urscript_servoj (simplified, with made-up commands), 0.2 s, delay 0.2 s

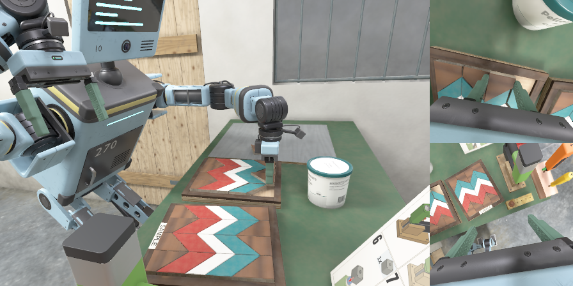R joints 163 66 -77 120 -70 115 -123, 399 -332 331, 33 -8 -94, -1 -100 8, 110. L joints 126 9 -88 54 90 -91 56, 656 75 51, -1 -1 -100, 19 -98 0, 53. Torso joints 266. Base. Camera 826 -625 444, -42 83 -36, 90 42 -7
right: servoj([2.8428, 1.1491, -1.3381, 2.0931, -1.2228, 2.0106, -2.1419])
right: rq_move(0)
left: servoj([2.1930, 0.1526, -1.5427, 0.9437, 1.5645, -1.5953, 0.9846])
left: rq_move(131)
set_torso([0.266])
set_base([0.000, 0.000, 0.0000])

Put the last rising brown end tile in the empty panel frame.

left: servoj([2.1835, 0.1609, -1.5438, 0.9581, 1.5589, -1.5884, 0.9908])
left: rq_move(138)
